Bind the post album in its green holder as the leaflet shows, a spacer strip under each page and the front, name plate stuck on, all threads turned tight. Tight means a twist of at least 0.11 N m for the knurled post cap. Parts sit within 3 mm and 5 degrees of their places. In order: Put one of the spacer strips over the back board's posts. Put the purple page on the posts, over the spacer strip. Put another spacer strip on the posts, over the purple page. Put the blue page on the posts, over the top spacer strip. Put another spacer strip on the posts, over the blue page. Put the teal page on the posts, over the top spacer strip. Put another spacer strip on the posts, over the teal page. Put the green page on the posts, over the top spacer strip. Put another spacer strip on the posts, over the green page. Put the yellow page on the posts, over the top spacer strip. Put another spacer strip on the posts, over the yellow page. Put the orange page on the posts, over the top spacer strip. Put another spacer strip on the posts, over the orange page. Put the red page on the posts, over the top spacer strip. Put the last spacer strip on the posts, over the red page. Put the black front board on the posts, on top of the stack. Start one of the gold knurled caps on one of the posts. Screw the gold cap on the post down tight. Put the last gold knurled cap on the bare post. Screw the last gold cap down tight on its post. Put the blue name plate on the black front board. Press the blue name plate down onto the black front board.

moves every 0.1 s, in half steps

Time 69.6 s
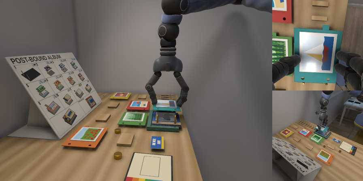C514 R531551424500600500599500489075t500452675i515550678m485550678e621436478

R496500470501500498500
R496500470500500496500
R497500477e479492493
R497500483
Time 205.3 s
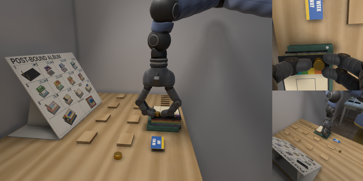C514 R521559405500600500401500515019t500478658i515520660m485519660e597440474

R501498498499406502500m500501500e508500501
R501498498499404502500
R500496500500402500500e504496500
R498498499500402500500
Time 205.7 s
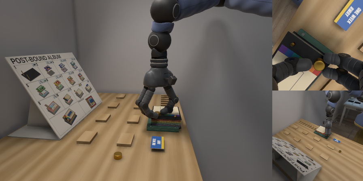C514 R521559406500600499415499447020t500478658i515520660m485520660e597439474

R498498499502402501500e503494499
R501498498502402501500
R499496497500402500500e501492498
R498496499500402500500
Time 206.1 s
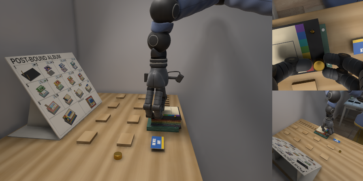C514 R521560406500600500472500404020t500478658i515520660m485520660e597437473

R498496499500402500500e503496499
R499498497500404500500
R498498495500404500500e500496500
R498498495500402500500
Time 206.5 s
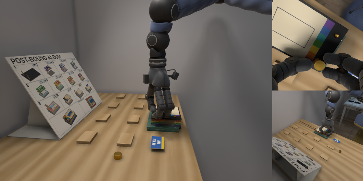C514 R520559406500600500542500409020t500478658i515520660m485520660e597436472

R498498495499402502500e502490496
R500498496499402502500
R502496496502402501500
R500496496502404501500e502496501
